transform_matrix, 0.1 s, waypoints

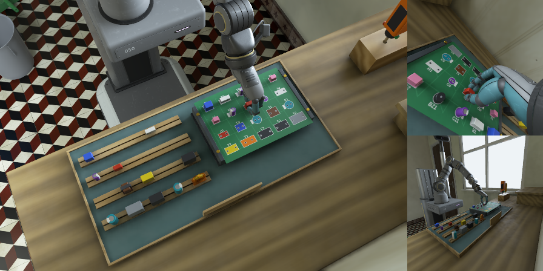R 480 150 59, 0 0 -100, 100 -7 0, 12, tips 13 26 104, 19 50 106, 7 51 104. Base. Camera 778 -122 796, -34 17 -92, 44 90 1
matrix: 0.075 0.997 0.000 0.480 0.997 -0.075 -0.002 0.150 -0.002 0.000 -1.000 0.059; gripper: 0.012; thumb: 0.013 0.026 0.104; index: 0.019 0.050 0.106; middle: 0.007 0.051 0.104
base: 0.000 0.000 0.000

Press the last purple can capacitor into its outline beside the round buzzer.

matrix: 0.410 0.912 0.000 0.476 0.912 -0.410 -0.001 0.074 -0.001 0.001 -1.000 0.099; gripper: 0.018; thumb: 0.013 0.024 0.104; index: 0.020 0.055 0.106; middle: 0.006 0.054 0.105
